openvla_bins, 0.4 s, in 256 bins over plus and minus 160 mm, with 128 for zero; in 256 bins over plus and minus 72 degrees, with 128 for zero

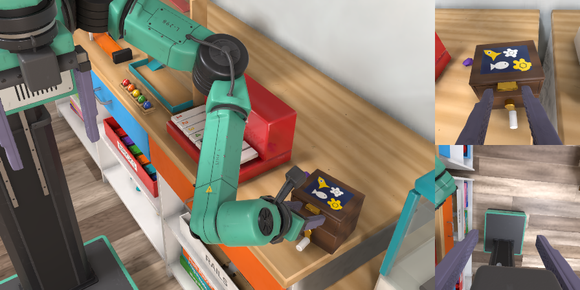R -189 -1 555, -1 77 64, -83 35 -43, 80. L 167 126 886, 55 6 84, 74 44 -51, 39. Camera 766, 1 -77 -64

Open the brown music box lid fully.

128 128 128 128 128 128 255 131 126 131 128 129 129 120
